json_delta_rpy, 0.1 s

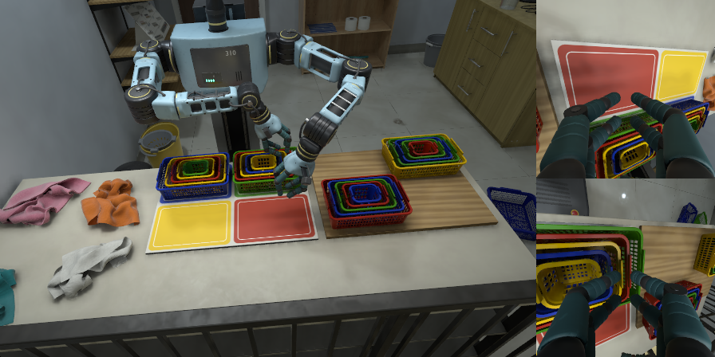R 353 182 137, 0 42 -91, 0 91 42, 12, tips 19 -14 132, 19 14 131, -19 14 131, -19 -14 131. L 543 173 136, 0 -42 -91, 1 -91 42, 13, tips 19 14 131, 19 -14 131, -19 -14 131, -19 14 131. Base. Camera 1187 117 806, -72 1 -70, 6 100 -5

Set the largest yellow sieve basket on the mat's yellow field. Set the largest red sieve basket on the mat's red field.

{"left": {"position": {"x": 0.4, "y": -0.2, "z": 0.2}}, "base": {"forward": 0.0, "left": 1.1, "turn_left": 0.0}}
